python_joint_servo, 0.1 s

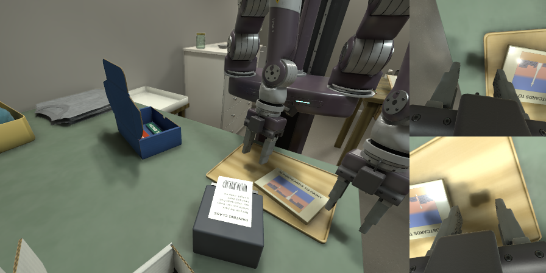R joints -37 30 18 115 -37 14 94, 363 0 55, 16 -6 -98, -37 -93 -1, 52. L joints 8 25 32 98 17 17 -46, 459 224 55, 16 -7 -98, -38 -93 0, 52. Torso joints 662. Base. Camera 824 103 379, -74 -43 -52, -52 86 2
right.servo_j([-0.648, 0.519, 0.318, 2.005, -0.638, 0.248, 1.648])
right.gripper.move(0.052)
left.servo_j([0.136, 0.437, 0.556, 1.711, 0.303, 0.299, -0.806])
left.gripper.move(0.052)
torso.move(0.662)
base.move(0.000, 0.000, 0.000)

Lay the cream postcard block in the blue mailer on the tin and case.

right.servo_j([-0.651, 0.522, 0.335, 1.993, -0.660, 0.244, 1.676])
left.servo_j([0.135, 0.445, 0.564, 1.705, 0.311, 0.290, -0.817])
